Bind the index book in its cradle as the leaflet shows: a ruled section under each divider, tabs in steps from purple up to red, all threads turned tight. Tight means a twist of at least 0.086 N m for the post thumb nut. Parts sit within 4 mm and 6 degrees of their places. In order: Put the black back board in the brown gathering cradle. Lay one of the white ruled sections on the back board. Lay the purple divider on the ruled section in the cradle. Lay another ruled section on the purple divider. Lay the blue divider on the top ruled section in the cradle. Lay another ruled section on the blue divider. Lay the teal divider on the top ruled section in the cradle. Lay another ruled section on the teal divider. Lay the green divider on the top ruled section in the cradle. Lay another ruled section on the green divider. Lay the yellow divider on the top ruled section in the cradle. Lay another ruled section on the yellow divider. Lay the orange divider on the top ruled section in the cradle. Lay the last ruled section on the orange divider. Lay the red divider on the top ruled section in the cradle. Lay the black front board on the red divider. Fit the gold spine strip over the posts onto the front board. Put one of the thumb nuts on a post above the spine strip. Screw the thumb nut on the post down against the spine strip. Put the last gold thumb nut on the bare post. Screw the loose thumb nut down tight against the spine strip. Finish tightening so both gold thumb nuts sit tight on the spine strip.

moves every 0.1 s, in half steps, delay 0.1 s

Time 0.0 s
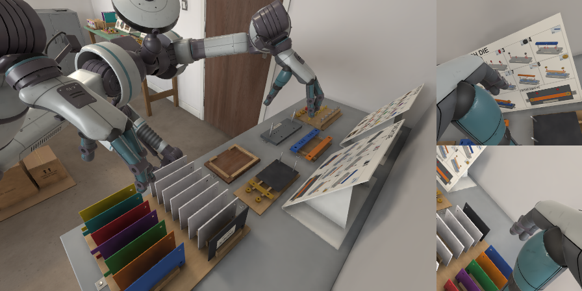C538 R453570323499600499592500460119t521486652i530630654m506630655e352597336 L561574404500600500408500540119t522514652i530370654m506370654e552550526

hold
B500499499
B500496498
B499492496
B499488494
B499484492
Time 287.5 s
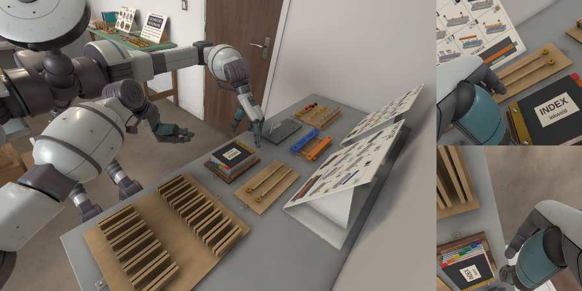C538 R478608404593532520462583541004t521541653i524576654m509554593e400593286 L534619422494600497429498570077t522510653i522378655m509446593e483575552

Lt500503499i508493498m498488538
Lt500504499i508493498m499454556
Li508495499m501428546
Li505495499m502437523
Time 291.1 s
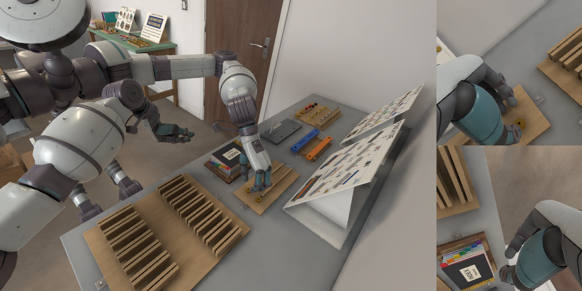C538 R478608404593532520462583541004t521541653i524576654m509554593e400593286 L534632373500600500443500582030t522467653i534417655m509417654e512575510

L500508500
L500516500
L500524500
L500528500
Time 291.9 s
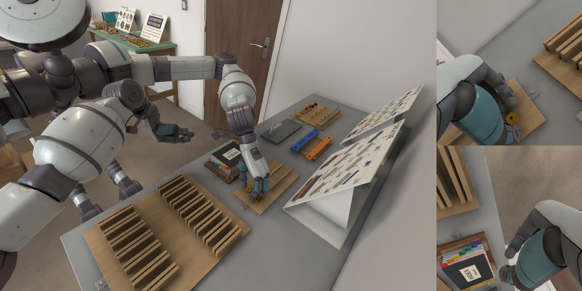C538 R478608404593532520462583541004t521541653i524576654m509554593e400593286 L534640373500600500443500582030t522467653i534417654m509417654e512578510

L500510503
hold
L500510500t500498500i500503500m500503500
Lt500497500i500505500m500504500
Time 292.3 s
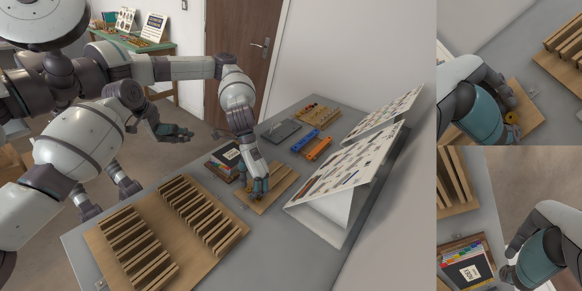C538 R478607404593532520462583541004t521541653i524576654m509554593e400593286 L534640373500600500443500582029t522467653i534417655m509418654e512579510

Lm500504500
Lt500496500i500505500m500504500
Li500505500m500504500
Lt500496500i500505500m500504500
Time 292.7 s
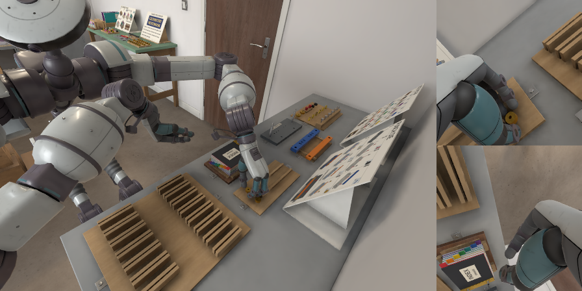C538 R478607404593532520463583541004t521541653i524576654m509554593e400593286 L534640373500600500443500582023t521466653i534423655m509423654e512579510

Lt500495500i500506500m500504500
Li500506500m500504500
Lt500494500i500506500m500505500
Lt500493500i500506500m500499500
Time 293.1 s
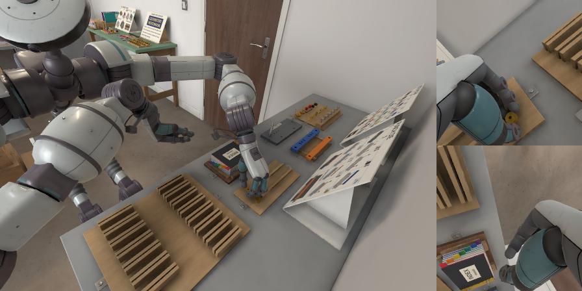C538 R478607404593532520463583541004t521541653i524576654m509554593e400593286 L534640373499600500443500582018t521465654i534428655m509426655e512579510

Lt500492500i500507500
Lt500490499
Lt500489499
Lt501492498i499503499m500501500
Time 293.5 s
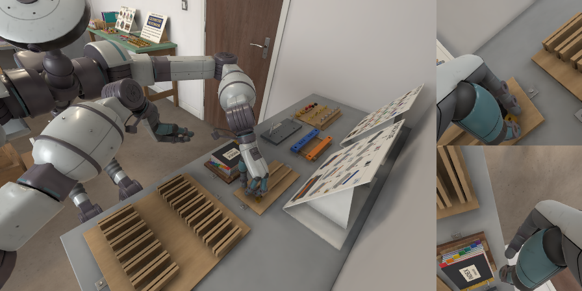C538 R477607404593532520463583541004t521541653i524576654m509554593e400593286 L534639373499600500443499582012t521463655i534434656m509425655e512579510

Lt501488497i498505498m500504499
Lt502485495i498507497m500506498
Lt502483495i498508497
Li498508497m500505498
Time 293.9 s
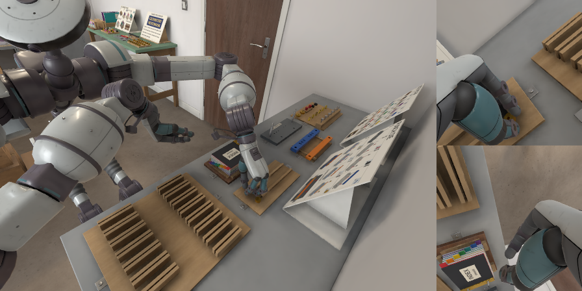C538 R478607404593532520463583541004t521541653i524576654m509554593e400593286 L534640373499600500443499582008t520459654i534436655m509427654e512579510

hold
hold
L503500500
L502488503e498490504
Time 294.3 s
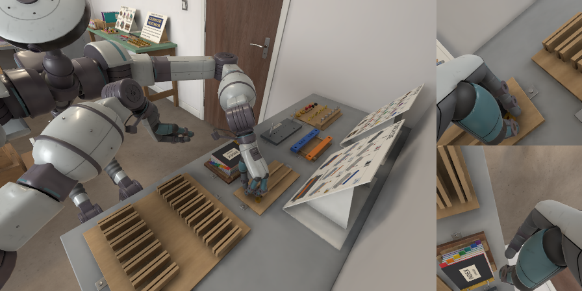C538 R478608404593532520462583541004t521541653i524576654m509554593e400593286 L534639373499600500443499582007t520459653i534436655m509426654e512579510

L500466510499498498500t503488497e495482511
L497448520499496498500t503490498i498506498m499504498
L494444536500492500500
L494446551500486500500
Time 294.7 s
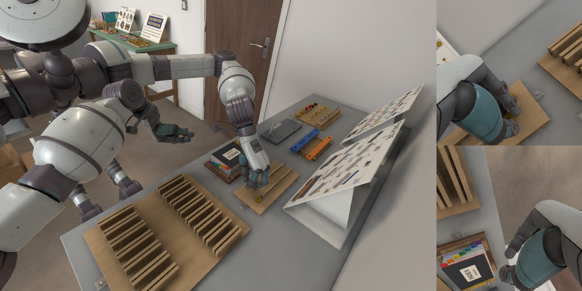C538 R478607404593532520462583541004t521541653i524576654m509554593e400593286 L534630377500600500440500580008t520459654i534435655m509427654e510575514

L493450566500482500500t503489497
L491456577501480502500t503487496i498508497m500504498
L490462583501480502500t503486496m500505498
L490470583503480500500i498509497
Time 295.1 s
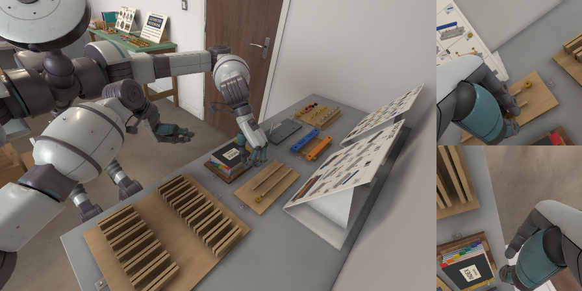C538 R478608404593532520462583541004t521541653i524576654m509554593e400593286 L532621391500600499430501572007t521459654i534435655m509427654e505574524

L490482586503478500500m500506498
L489494589501476502500
L489504591501476502500
L490508590500478500500
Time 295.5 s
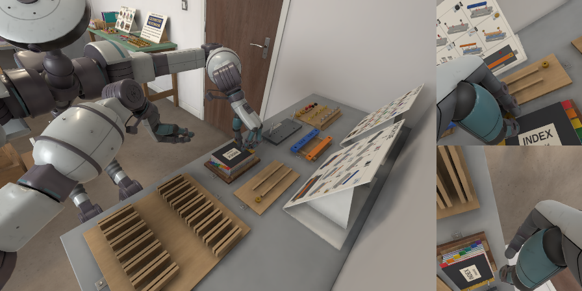C538 R478608404593532520462583541004t521541653i524576654m509554593e400593286 L529618413500600500418500557007t521459654i534436655m509426654e492574543

L491508580502480499500
L492510565503482500500t502488497i498507497m499505498
L494510541501488502500t502490497
L498508521t502490498i498506498m500504498
